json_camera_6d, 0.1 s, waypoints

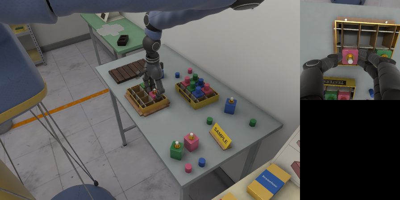R 24 -39 1089, 7 75 66, -48 -56 68, 40, tips 0 -31 176, 15 31 178, -15 31 178. Base. Camera 748, -8 -76 -65
{"arm": {"position": [0.024, -0.039, 1.089], "rotation": [-0.876, 0.362, -0.319, -0.478, -0.560, 0.677], "gripper": 0.040, "thumb": [0.000, -0.031, 0.176], "index": [0.015, 0.031, 0.178], "middle": [-0.015, 0.031, 0.178]}, "base": [0.000, 0.000, 0.000]}

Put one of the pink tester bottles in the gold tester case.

{"arm": {"position": [0.024, -0.036, 1.091], "rotation": [-0.872, 0.368, -0.324, -0.485, -0.557, 0.674], "gripper": 0.026, "thumb": [0.000, -0.018, 0.172], "index": [0.015, 0.020, 0.175], "middle": [-0.015, 0.020, 0.176]}, "base": [0.000, 0.000, 0.000]}
